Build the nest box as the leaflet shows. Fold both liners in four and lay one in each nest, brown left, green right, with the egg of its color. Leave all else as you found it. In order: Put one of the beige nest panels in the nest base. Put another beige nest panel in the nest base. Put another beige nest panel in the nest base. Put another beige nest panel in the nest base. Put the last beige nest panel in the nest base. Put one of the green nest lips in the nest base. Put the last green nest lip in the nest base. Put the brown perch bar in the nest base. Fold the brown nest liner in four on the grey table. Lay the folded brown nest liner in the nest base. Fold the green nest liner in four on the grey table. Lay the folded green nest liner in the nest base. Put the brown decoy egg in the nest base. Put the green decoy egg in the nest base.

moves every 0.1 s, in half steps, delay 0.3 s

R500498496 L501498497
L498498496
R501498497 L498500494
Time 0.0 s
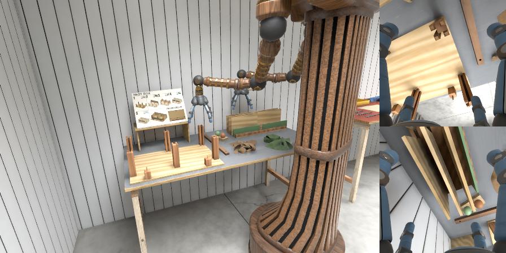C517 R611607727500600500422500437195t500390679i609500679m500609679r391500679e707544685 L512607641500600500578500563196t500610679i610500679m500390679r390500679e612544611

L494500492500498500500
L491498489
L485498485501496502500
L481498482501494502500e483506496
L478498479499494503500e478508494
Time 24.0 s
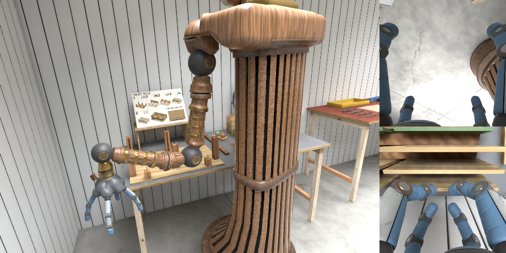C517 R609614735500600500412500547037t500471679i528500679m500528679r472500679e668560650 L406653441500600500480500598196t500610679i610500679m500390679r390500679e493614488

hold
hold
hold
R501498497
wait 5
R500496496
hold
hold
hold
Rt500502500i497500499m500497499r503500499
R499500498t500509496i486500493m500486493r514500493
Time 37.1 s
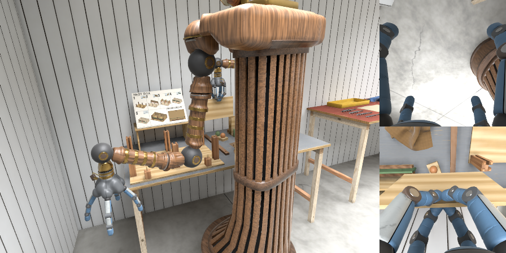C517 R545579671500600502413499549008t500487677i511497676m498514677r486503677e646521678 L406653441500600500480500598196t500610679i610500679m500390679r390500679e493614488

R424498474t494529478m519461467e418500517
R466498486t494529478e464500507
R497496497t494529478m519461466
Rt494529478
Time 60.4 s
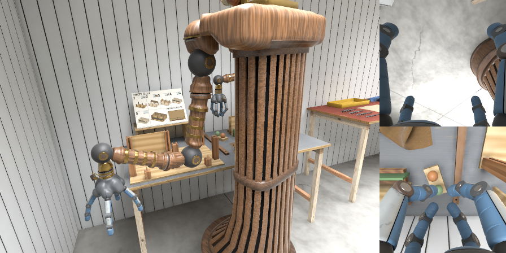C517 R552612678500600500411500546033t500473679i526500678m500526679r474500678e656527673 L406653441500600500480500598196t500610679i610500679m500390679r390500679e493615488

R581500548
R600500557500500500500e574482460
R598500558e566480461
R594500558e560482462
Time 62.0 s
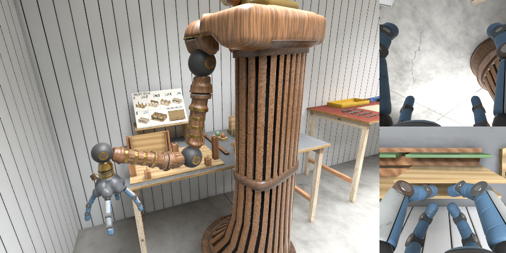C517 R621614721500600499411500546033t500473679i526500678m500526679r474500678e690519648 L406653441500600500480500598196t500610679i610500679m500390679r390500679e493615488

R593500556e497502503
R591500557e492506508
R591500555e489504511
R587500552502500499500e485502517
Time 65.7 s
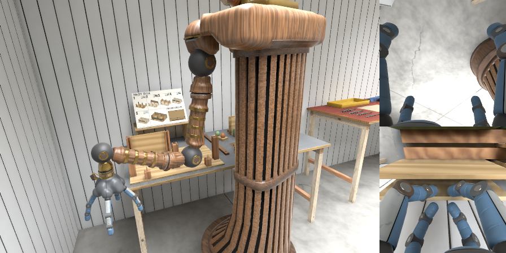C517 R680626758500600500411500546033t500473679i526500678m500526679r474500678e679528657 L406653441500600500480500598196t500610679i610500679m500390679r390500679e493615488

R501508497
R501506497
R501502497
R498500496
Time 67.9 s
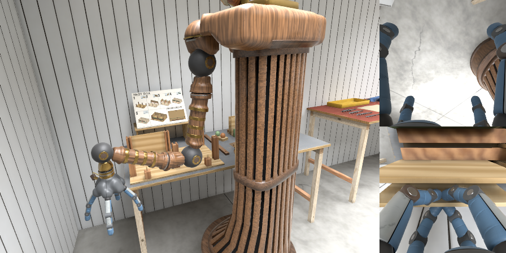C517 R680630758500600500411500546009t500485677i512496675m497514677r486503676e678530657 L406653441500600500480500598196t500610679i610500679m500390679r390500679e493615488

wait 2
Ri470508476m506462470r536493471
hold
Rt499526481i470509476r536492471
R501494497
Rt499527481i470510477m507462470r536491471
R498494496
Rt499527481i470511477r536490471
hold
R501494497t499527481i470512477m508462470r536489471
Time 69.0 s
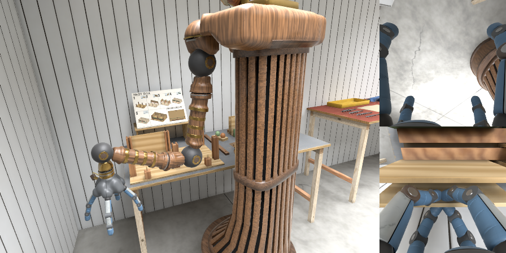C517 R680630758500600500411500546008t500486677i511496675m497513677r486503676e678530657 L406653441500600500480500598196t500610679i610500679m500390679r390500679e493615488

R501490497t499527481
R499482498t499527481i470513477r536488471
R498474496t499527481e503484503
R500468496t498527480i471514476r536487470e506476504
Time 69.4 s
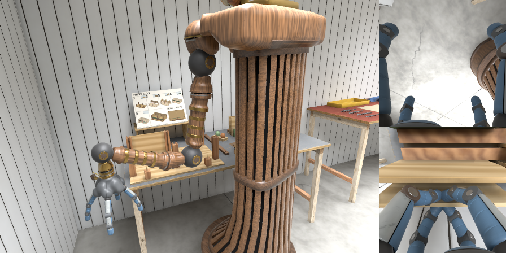C517 R680630758500600500411500546008t500486677i511496675m497513677r486503676e678530657 L406653441500600500480500598196t500610679i610500679m500390679r390500679e493615488

R500464496t498527480m509462469e507480501
R498458496t498527480i471515477r536486470
R499448498t498527480
R498440496t498527480i471516477
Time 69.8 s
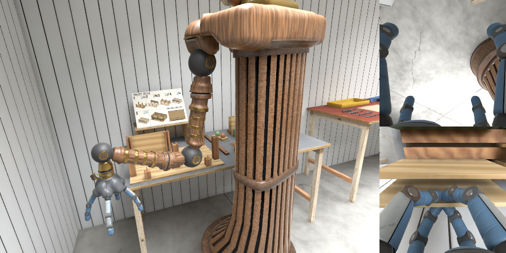C517 R680625758500600500411500546008t500486677i511497675m497513677r486503676e679527657 L406653441500600500480500598196t500610679i610500679m500390679r390500679e493614488

R500432496t498527480m509462469r536485470
R501422497t498527480e509458501
R498420496t498527480i471517477m510462469r536484470e508454499
R498418496t498527480e506458500
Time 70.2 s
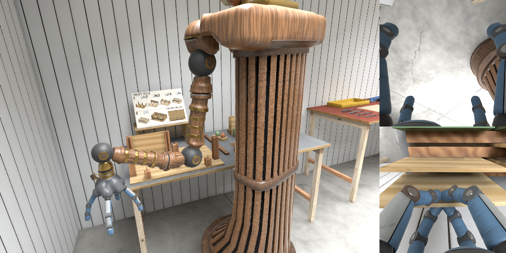C517 R680612758500600501411500546008t500486677i511496675m497513677r486503676e683520655 L406653441500600500480500598196t500610679i610500679m500390679r390500679e493615488

R501418497t498527480i471518477e503460503
R501420497t498527480r536483469e502462504
R498422496t498527480i471519477e501462502 Le501498502
R498430496t498527480r536482469e499466503
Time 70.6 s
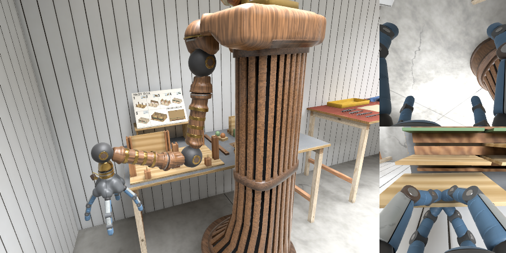C517 R680597758500600500411500546008t500486677i511497675m497513677r486503676e685512654 L406653441500600500480500598196t500610679i610500679m500390679r390500679e493614488

R498442496t498527480i471520477m511462469e497472503
R498464496t497527480e496484506
R499478498t497527480r536481469
Rt497527480i471521477
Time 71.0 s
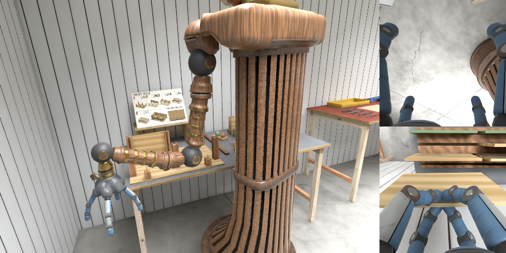C517 R680582758500600500411500546008t500486677i511497675m497513677r486503676e686504653 L406653441500600500480500598196t500610679i610500679m500390679r390500679e493614488

Rt497527480
Rt497527480i472522477m512462469r536480468
Rt497527480
Rt497527480r536479468
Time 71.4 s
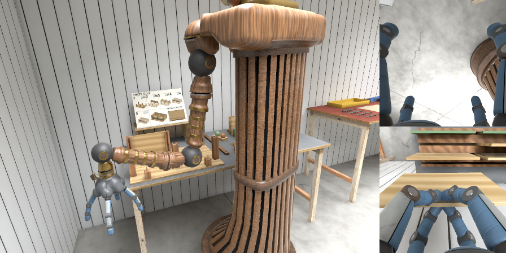C517 R680579758500600500411500546008t500486677i511497675m497513677r486503676e686501654 L406653441500600500480500598196t500610679i610500679m500390679r390500679e493614488

Rt497527480i472523477
R500496496t497527480
Rt497527480m513462469
Rt497527480
Rt497527480
Rt497527480
Rt496527480
R498496494t496527480
Rt496527479m514462468
R492496491t496527479
R482496484t496527479
R469494474t496527480
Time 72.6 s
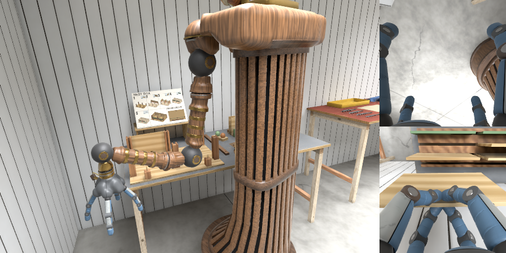C517 R680579758500600500411500546008t500486677i511497675m497513677r486503676e686502653 L406653441500600500480500598196t500610679i610500679m500390679r390500679e493614488

R457494464t496527480
R442494455t496527480e520488476
R432496446t496527480m515462468e520486476
R423496441t496527480e518490477
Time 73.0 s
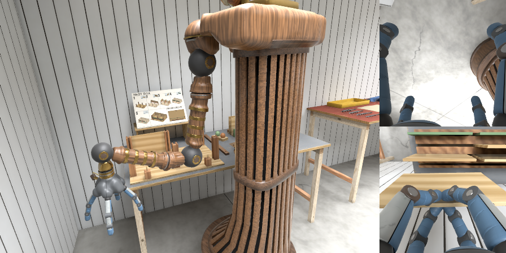C517 R676579755501600500411500546008t500486676i511497675m497514677r486503676e689501651 L406653441500600500480500598196t500610679i610500679m500390679r390500679e493614488

R420496438t496527480i471523476e516494480
R417496437499500503500t496527480e512496486
R419496437t496527480e509496490
R417496437t496527480e507496491
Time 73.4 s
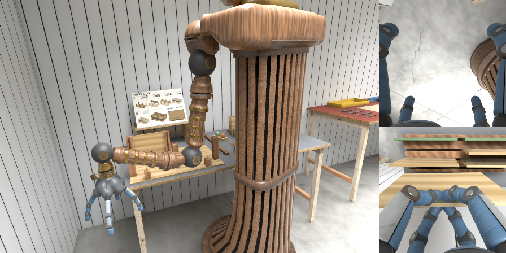C517 R661579744501600501411500546008t500486676i511497675m497514677r486503676e694499645 L406653441500600500480500598196t500610679i610500679m500390679r390500679e493615488

R417496437t496527480e504498494
R417496437t495527479e500498500
R419496437t495527479e497494503
R417496437t495527479m516462467e493498509
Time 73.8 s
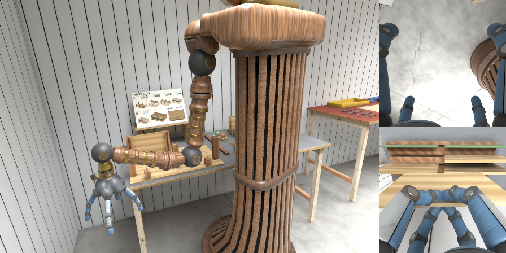C517 R643579731500600501411500546008t500486676i511497675m497514677r486503676e696498641 L406653441500600500480500598196t500610679i610500679m500390679r390500679e493615488

R417496437499502503500t495527479e488496514
R417496437t495527479e485494517
R419496437t495527479e484502520
R417496437t495527479e477498527
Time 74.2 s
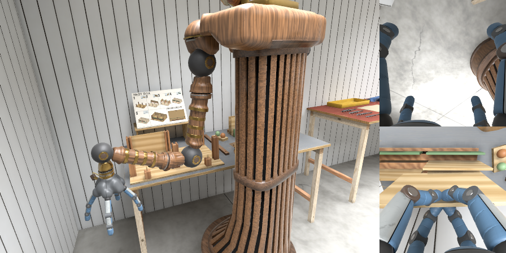C517 R623579716500600501411500547008t500486676i511497675m497514677r486503676e696496642 L406653441500600500480500598196t500610679i610500679m500390679r390500679e493614488

R417498437t495527479e472496531
R417496437t495527479m517461467e469502535
R420496438t495527479e467502536
R420498438t495528479e462498538
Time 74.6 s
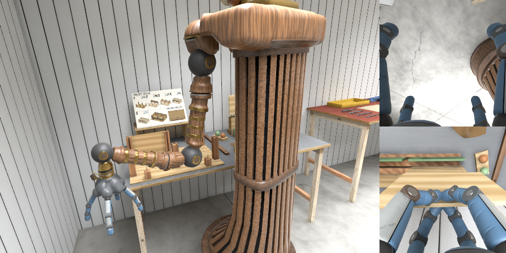C517 R607579705500600501412499547008t500486676i511497675m497514677r486503676e693495646 L406653441500600500480500598196t500610679i610500679m500390679r390500679e493614488

R418498439t495528479e455500543 Le500502500
R436494451t495528479
R470496476t495528479
Rt495528479
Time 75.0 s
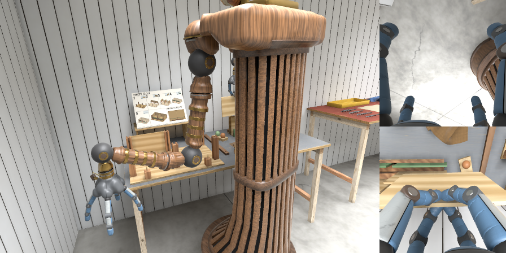C517 R589579692499600501412499547008t500486676i511497675m498514677r486503676e686495653 L406653441500600500480500598196t500610679i610500679m500390679r390500679e493615488

Rt495528479
R504496498t495528479m518461467
Rt494528479
Rt494528479
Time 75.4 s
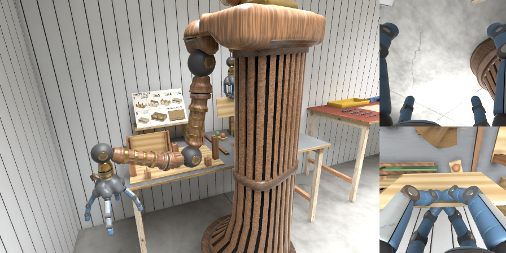C517 R580579686499600501412499547008t500486676i511497675m498514677r486503676e681495658 L406653441500600500480500598196t500610679i610500679m500390679r390500679e493614488

R500498500t494528480
Rt494528480
Rt494528479
Rt494528479
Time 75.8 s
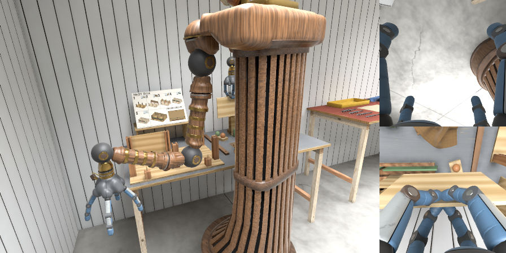C517 R581579686499600501412499547008t500486676i512497675m498514677r486503676e681495658 L406653441500600500480500598196t500610679i610500679m500390679r390500679e493614488

Rt494528479
R493496494t494528479
R463496474t494528479
R431498455t494528479m519461467e444498543
R413498448t494528479e431498553
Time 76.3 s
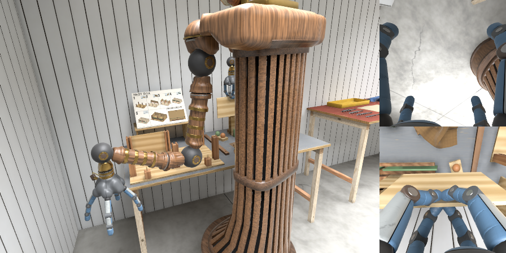C517 R581579686499600501412499547008t500486676i512497675m498514677r486503676e681496658 L406653441500600500480500598196t500610679i610500679m500390679r390500679e493614488

R408498452t494528479e421500555
R408498456t494528479m519461466e412504554
R407498461t494528479e409510552
R406498464t494528479e405504547
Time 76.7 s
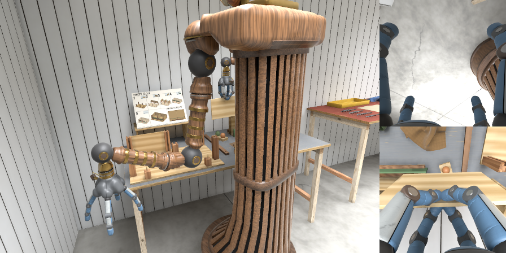C517 R563579676499600501412499547008t500486676i512497675m498514677r486503676e666495669 L406653441500600500480500598196t500610679i610500679m500390679r390500679e493615488

R407500465t494528479r536478469
R405498466t494528479
R404498467t494528479
R406498468501500502500t494528479e395502525
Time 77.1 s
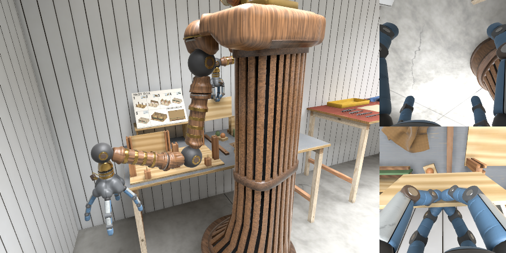C517 R545579669499600501412499547008t500486676i512497675m498514677r486503676e651496677 L406653441500600500480500598196t500610679i610500679m500390679r390500679e493615488

R408498467t493528479e395498518
R405498466t493528479m520461466e395506514
R405500466t493528479e397510509
R408500467t493528479e397508502
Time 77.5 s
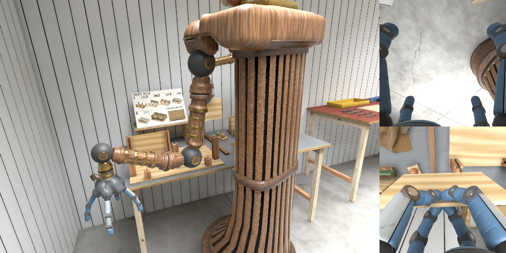C517 R523580662500600501412499547008t500486676i512497675m498514677r486503676e628497684 L406653441500600500480500598196t500610679i610500679m500390679r390500679e493615488

R409498469t493528479e399506497
R414500471t493528479e408506493
R421504473t493528479e415512490
R433506476t493528479e428514489
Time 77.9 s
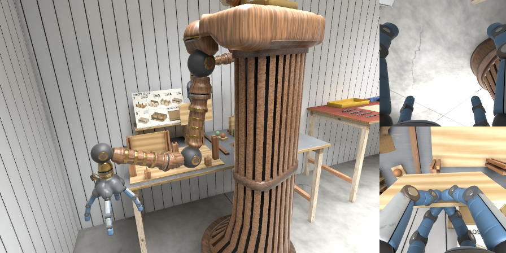C517 R502580655500600500412499547008t500486676i512497675m498514677r486503676e604499686 L406653441500600500480500598196t500610679i610500679m500390679r390500679e493615488

R446508480t493528478e441508488
R459510485t493528478 Le500502500
R470508491t493528478i470523475
R482506494t493528478
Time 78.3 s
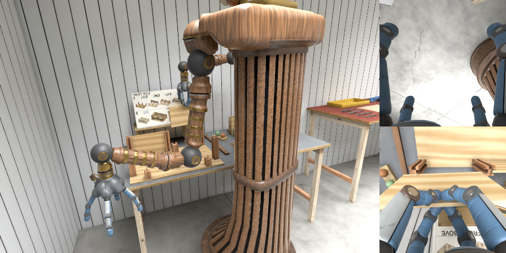C517 R485582650500600500412500547008t500486676i512497675m498514677r486503676e585500684 L406653441500600500480500598196t500610679i610500679m500390679r390500679e493614488

R491506495t493528478
R497500497t493528478
R499498498t493528478m520461465
Rt493528478
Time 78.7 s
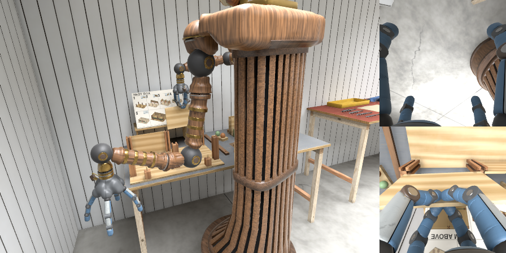C517 R478584648499600501412499547008t500486676i512497675m498514677r486503676e577501682 L406653441500600500480500598196t500610679i610500679m500390679r390500679e493615488

Rt493528478
Rt493528478
Rt493528478
Rt493528478
Rt493528478
R506498500t493528478
R507498501t493528478
Rt493528478
Rt493528478
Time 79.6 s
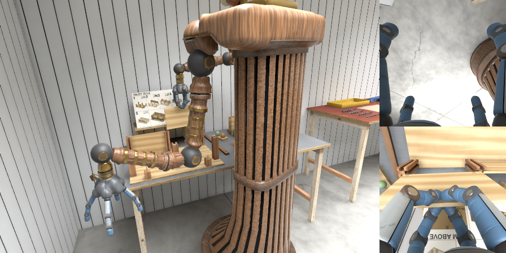C517 R477584648499600501412499547008t500486676i512497675m498514677r486503676e576502682 L406653441500600500480500598196t500610679i610500679m500390679r390500679e493615488

Rt493528478
Rt493528478
Rt493528478
Rt493528478
R504498498t493528478
R506500498501502502500t493528478
R506502498t493528478
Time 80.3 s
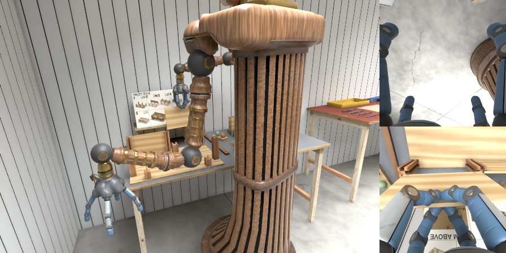C517 R478585648499600501412499547008t500486676i512497675m498514677r486503676e576502682 L406653441500600500480500598196t500610679i610500679m500390679r390500679e493615488

R506502500498504501500t493528479
R504502500498504501500t493528479
R504502498t493528479
R504500498501502502500t493528478
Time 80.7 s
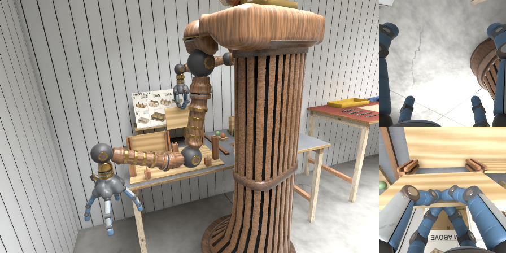C517 R478585647498600501412498548008t500486676i512497675m498514677r486503676e577502682 L406653441500600500480500598196t500610679i610500679m500390679r390500679e493615488

R504498498t493528478
Rt493528479
Rt493528479
Rt493528479
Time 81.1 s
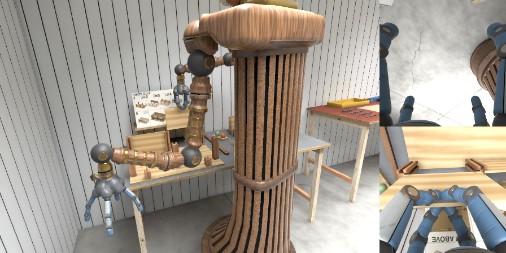C517 R478586647498600500414498550008t500486676i512497675m498514677r486503676e577503682 L406653441500600500480500598196t500610679i610500679m500390679r390500679e493615488

Rt493528479
Rt493528479
R504498500t493528479
R504500500t493528479
R504502498t493528479
R504504498t493528479
R504504498t493528479
R504506498t493528479
R504506498t493528479
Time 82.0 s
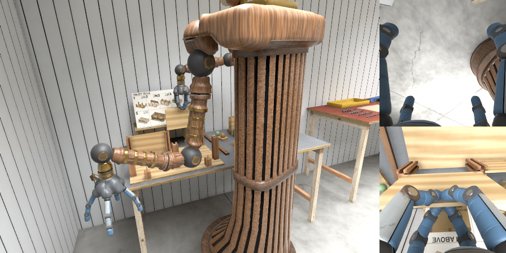C517 R478587647497600500414498550008t500486676i512497675m498514677r486503676e578504682 L406653441500600500480500598196t500610679i610500679m500390679r390500679e493615488

R504506498t493528479
R503506501t493528479
R503506501t493528479
R504506498t493528479
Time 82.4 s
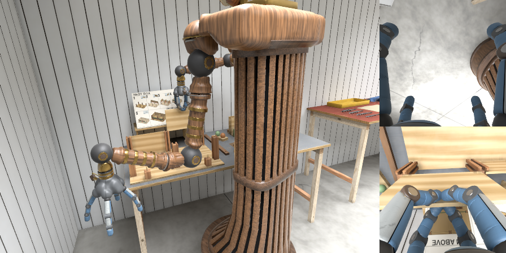C517 R478589647498600500413498550008t500486676i512497675m498514677r486503676e578505682 L406653441500600500480500598196t500610679i610500679m500390679r390500679e493615488

R504506498t493528479
R504506498t493528479
R502506499t493528479
R502504499t493528479
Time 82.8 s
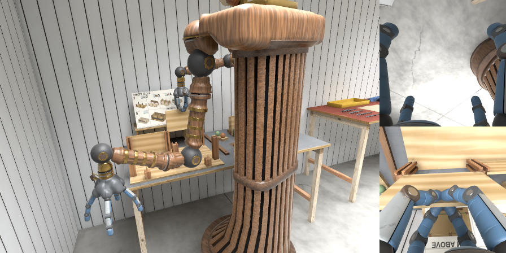C517 R478591647498600500414498550008t500486676i512497675m498514677r487503676e577506682 L406653441500600500480500598196t500610679i610500679m500390679r390500679e493615488

R504502500t493528479
Rt493528479
Rt493528479
R502496499t493528479
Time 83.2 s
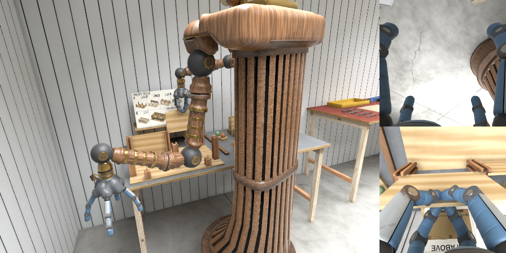C517 R478592647498600500413498550008t500486676i512497675m498514677r487503676e577507682 L406653441500600500480500598196t500610679i610500679m500390679r390500679e493615488

Rt493528479m520460465
Rt493528479
R504500498t493528479
R504502500t493528479
R504506500t493528479
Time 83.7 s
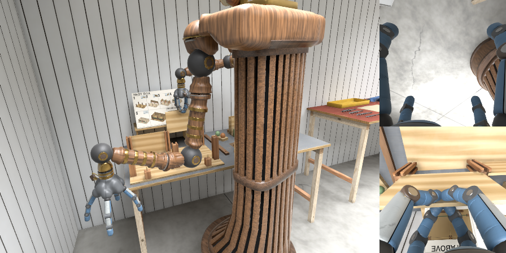C517 R478593647498600500413498550008t500486676i512497675m498514677r487503676e577507682 L406653441500600500480500598196t500610679i610500679m500390679r390500679e493615488

R502508499t493528479
R502508499t493528479
R502508499t493528479
R504508500t493528479
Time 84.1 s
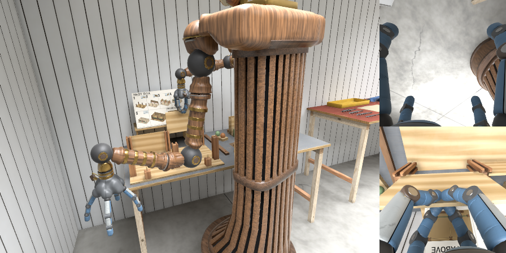C517 R478594647498600500414498550008t500486676i512497675m498514677r487503676e577508682 L406653441500600500480500598196t500610679i610500679m500390679r390500679e493615488

R504508500t493528479
R504508500t493528478r535478469
R504508498t493528478
R504508498t493528479
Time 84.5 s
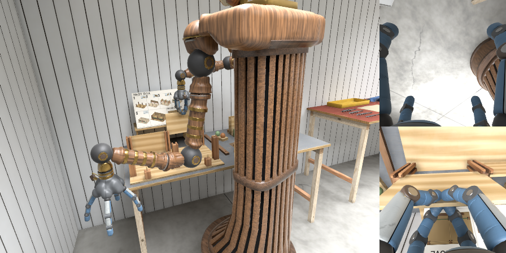C517 R478596647498600500413498550008t500486676i512497675m498514677r487503676e577510682 L406653441500600500480500598196t500610679i610500679m500390679r390500679e493615488

R504508498t493528479
R503508501t493528479e497504499
R503508501t493528479e497504499
R504508498t493528478e497504499
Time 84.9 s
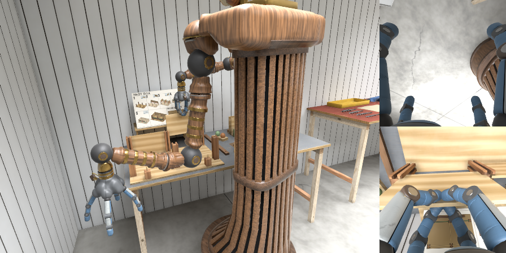C517 R478599647498600500414498550008t500486676i512497675m498514677r486503676e577512682 L406653441500600500480500598196t500610679i610500679m500390679r390500679e493615488

R504508498t493528478e497506499
R502508499t493528478e497506499
R502508499t493528479e497506499
R504508498t493528479e497506499
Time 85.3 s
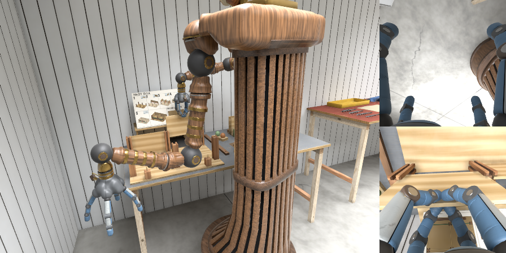C517 R478601647498600500414498550008t500486676i512497675m498514677r486503676e577512682 L406653441500600500480500598196t500610679i610500679m500390679r390500679e493614488

R504508498t493528478
R504508498t493528478
R504508498t493528478
R504508500t493528478
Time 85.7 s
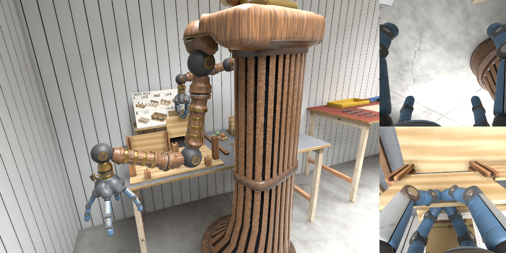C517 R478604647497600500414498550008t500486676i512497675m498514677r486503676e577513682 L406653441500600500480500598196t500610679i610500679m500390679r390500679e493615488

R503508501t493528478
R502508499t493528478
R502508499t493528478
R504508498t493528478
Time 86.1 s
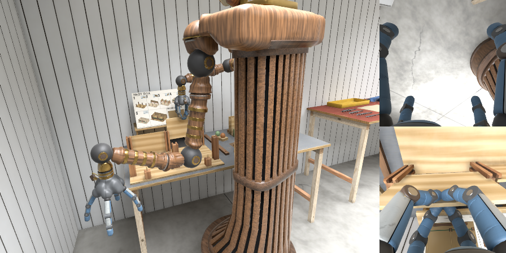C517 R478606647498600500414498550008t500486676i512497675m498514677r486503676e577515682 L406653441500600500480500598196t500610679i610500679m500390679r390500679e493615488

R504508498t493528478
R504508500t493528478
R503510501t493528478m520460464
R502510499t493528478
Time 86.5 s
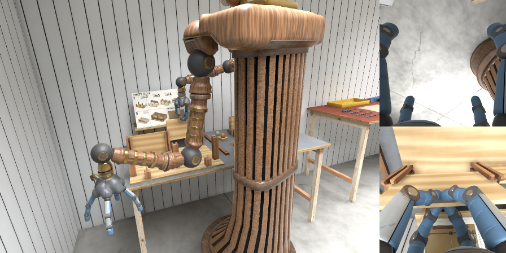C517 R478609647498600500414498550008t500486676i512497675m498514677r486503676e576517681 L406653441500600500480500598196t500610679i610500679m500390679r390500679e493615488

R504508498t493528478
R504508498t493528478
R502508499t493528478
R502508499t493528478e495502498
